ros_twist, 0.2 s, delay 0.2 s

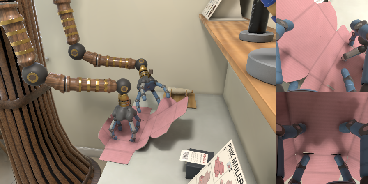R 528 -70 781, 1 0 -100, 71 -71 1, 109, tips 0 -63 179, 66 1 179, 0 65 179, -64 0 179. L 663 58 917, 37 -73 -57, -40 -68 61, 182, tips 0 97 179, 97 0 179, 0 -105 178, -97 0 179. Base. Camera 804 -1079 1490, -18 90 -40, 98 19 -2

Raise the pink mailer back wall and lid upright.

right_twist: {linear: {x: 0.000, y: 0.000, z: 0.000}, angular: {x: 0.00, y: 0.00, z: 0.00}}
right_gripper: {position: 0.105}
right_thumb: {thumb_x: 0.000, thumb_y: 0.006, thumb_z: -0.008}
right_index: {index_x: -0.009, index_y: -0.005, index_z: -0.002}
right_middle: {middle_x: -0.002, middle_y: -0.007, middle_z: 0.000}
right_ring: {ring_x: 0.000, ring_y: 0.000, ring_z: 0.000}
left_twist: {linear: {x: -0.129, y: 0.019, z: 0.002}, angular: {x: 0.29, y: -0.48, z: -0.62}}
left_gripper: {position: 0.177}
left_thumb: {thumb_x: 0.000, thumb_y: 0.016, thumb_z: -0.005}
left_index: {index_x: 0.010, index_y: 0.000, index_z: -0.005}
left_middle: {middle_x: -0.003, middle_y: -0.011, middle_z: -0.001}
left_ring: {ring_x: -0.010, ring_y: 0.000, ring_z: -0.005}
cmd_vel: {linear: {x: 0.000, y: 0.000}, angular: {z: 0.00}}
